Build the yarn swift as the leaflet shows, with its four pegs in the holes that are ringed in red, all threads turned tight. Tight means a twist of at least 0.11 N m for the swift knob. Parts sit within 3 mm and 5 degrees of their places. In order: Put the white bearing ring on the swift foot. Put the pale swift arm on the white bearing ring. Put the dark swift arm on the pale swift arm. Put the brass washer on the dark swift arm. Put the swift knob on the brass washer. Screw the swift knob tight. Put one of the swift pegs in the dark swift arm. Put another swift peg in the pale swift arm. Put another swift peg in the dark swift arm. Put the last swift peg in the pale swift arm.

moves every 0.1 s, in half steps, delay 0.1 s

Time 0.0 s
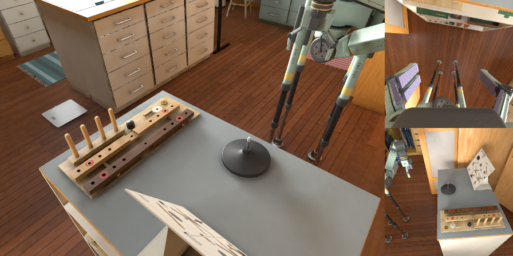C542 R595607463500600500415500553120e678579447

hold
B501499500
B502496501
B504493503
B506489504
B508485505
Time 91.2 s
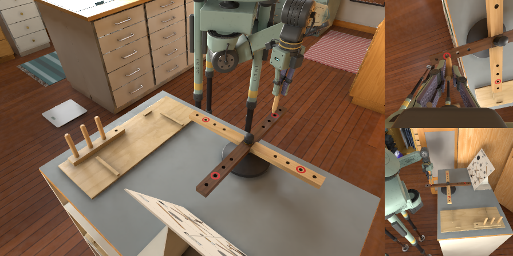C542 R566623431500600500415500448013e610593503

R503504499500500500500
hold
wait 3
R500502500
R500506500
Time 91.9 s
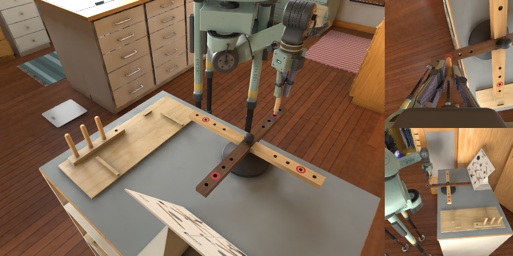C542 R567624431500600500415500447013e611594504

R500510500
R500512500
R500512500
R500512500
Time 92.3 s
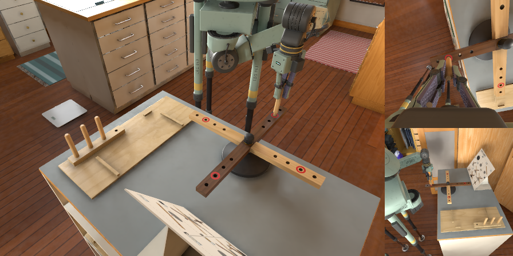C542 R567626431500600500415500447013e611595504

R500512500
R500510500
R500510500
R500508500500500500516
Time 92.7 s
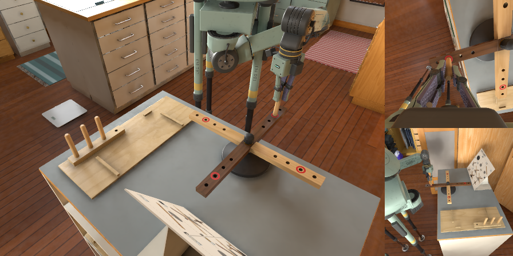C542 R567628431500600500415500447013e611596504

hold
hold
hold
hold
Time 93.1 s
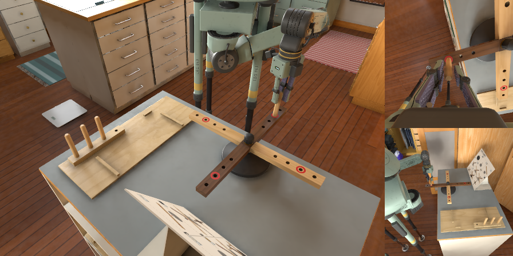C542 R567629431500600500415500447023e612597504

hold
R500480500
R500460500
R497450501e490472496
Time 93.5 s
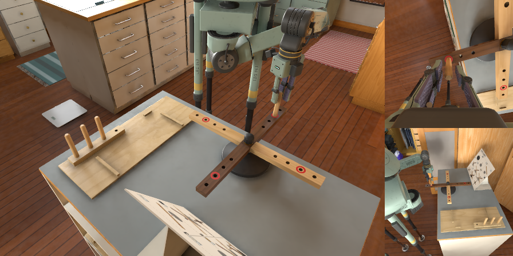C542 R567628431500600500415500447029e611596504

R491452499e489472491
R466460498e492480471
R438472494e494486449
R410484493e491488428
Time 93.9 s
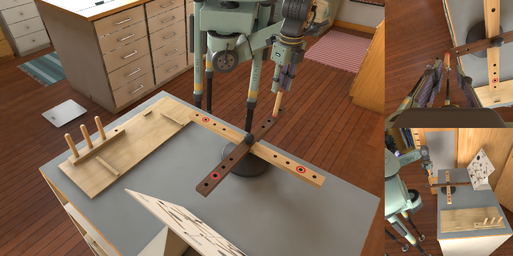C542 R564618431500600500415500447029e609591500

R389492492e484490408
R376498491e476492391
R376500491e467494383
R376502491e456494381
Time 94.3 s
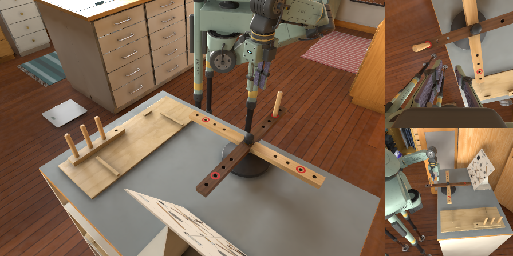C542 R541615429501600500415501447029e606588481

R376506491e444486390
R374508490e434476402
R379508491
R377508489e417478413
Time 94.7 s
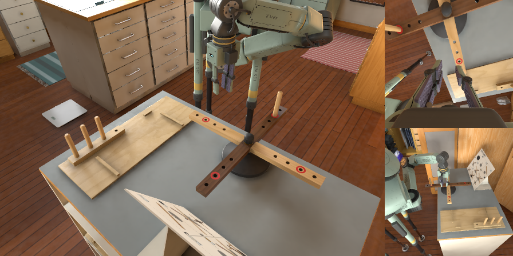C542 R514616427501600500415501447029e593584458

R379510491e411494409
R376510491e400506407
R376510491e393518410
R377512489e389516424
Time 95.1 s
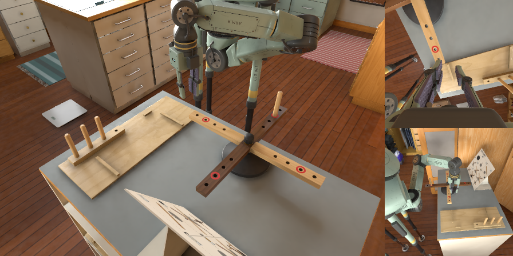C542 R487618425501600500415501447029e573581438

R375514488e387502446
R377514489e384512451
R377512489e381520457
R377516489
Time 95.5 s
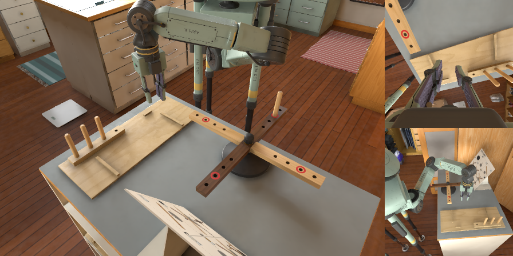C542 R461620423501600500415501447029e547583424

R377518489
R380518489
R380520489
R391522489
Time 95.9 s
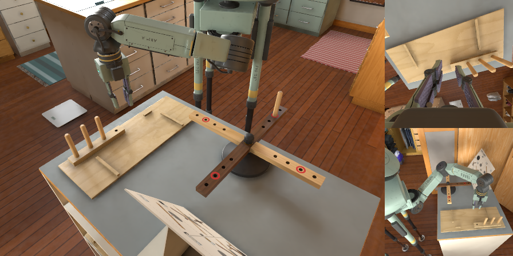C542 R434624422501600501415501447029e521585421

R408524490
R441526492
R470524495
R489514495
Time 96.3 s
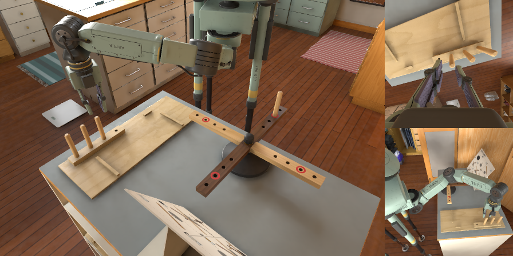C542 R415628420501600501415501447029e502588423

hold
hold
hold
R501516498
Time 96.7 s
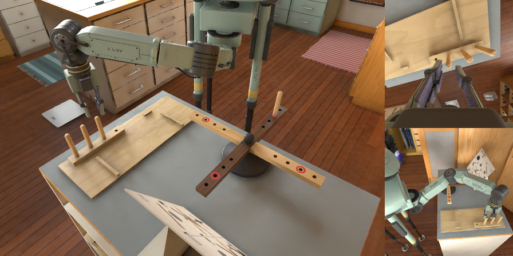C542 R413630420500600500415500447029e501589423

R501532498
R498542499
R498544499
R500538500
